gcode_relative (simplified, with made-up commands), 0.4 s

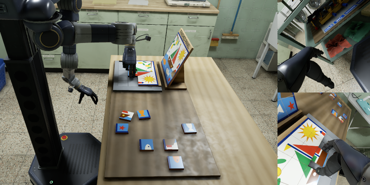R 409 131 869, 0 19 -98, 0 -98 -19, 64, tips 14 7 124, 24 86 125, 6 86 126, -10 42 60, -22 40 55. L 104 289 506, 0 0 -100, -100 0 0, 96, tips 15 12 123, 21 -106 124, 4 -106 125, -13 -107 122, -28 -104 102. Base. Camera 363 -1002 1541, 7 81 -59, 100 -5 5

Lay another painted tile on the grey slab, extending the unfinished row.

T1 G91 G1 X1.9 Y18.8 Z-0.3 A0.0 B0.0 C0.0 S64.1
T1 M100 (ring) 0.1 0.3 0.5
T1 M100 (little) 1.0 -1.6 3.5
